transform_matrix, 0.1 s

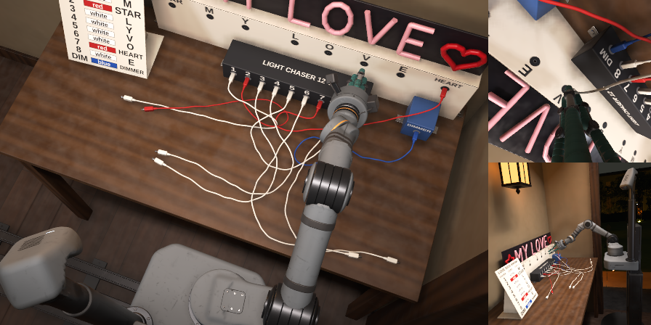R 760 -132 166, 87 0 -50, -50 0 -87, 16. Base. Camera -75 -123 1522, 34 14 -93, 35 -94 -1
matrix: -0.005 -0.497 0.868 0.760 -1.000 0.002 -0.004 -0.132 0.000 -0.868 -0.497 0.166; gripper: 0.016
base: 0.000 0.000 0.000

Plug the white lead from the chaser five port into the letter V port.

matrix: -0.005 -0.504 0.864 0.766 -1.000 -0.001 -0.006 -0.132 0.003 -0.864 -0.504 0.165; gripper: 0.009
